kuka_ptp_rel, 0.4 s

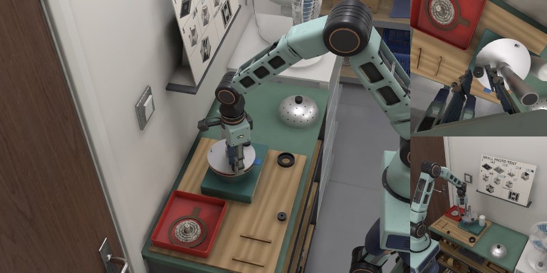R joints 2 29 -5 107 3 45 -42, 501 -52 1005, 0 0 -100, 55 -83 0, 36. Torso joints 436. Base. Camera 257 1007 2188, 21 -68 -70, -97 -22 -8

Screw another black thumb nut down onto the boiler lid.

PTP_REL {A1 9.31, A2 -0.02, A3 11.64, A4 0.28, A5 -7.96, A6 -0.15, A7 -41.57}
